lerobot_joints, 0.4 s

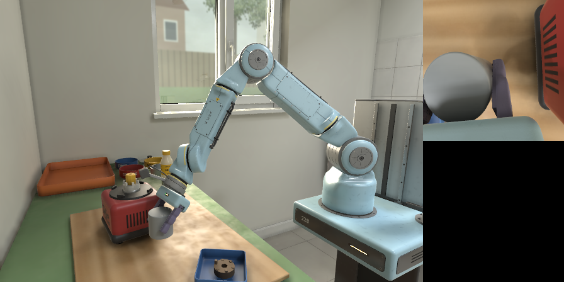R joints 28 44 13 109 116 19 24, 650 -132 952, 66 15 -74, 22 -98 0, 61. Torso joints 580. Base. Camera 787 510 1277, -43 -88 -18, -90 44 -1
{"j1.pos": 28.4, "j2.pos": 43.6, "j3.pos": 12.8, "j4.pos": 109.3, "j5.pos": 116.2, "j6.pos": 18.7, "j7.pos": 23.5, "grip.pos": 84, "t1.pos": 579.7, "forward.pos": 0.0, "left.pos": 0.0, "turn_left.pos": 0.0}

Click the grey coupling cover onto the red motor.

{"j1.pos": 47.6, "j2.pos": 43.5, "j3.pos": 38.3, "j4.pos": 106.1, "j5.pos": 103.1, "j6.pos": -2.3, "j7.pos": 41.5, "grip.pos": 72, "t1.pos": 580.1, "forward.pos": 0.0, "left.pos": 0.0, "turn_left.pos": 0.0}
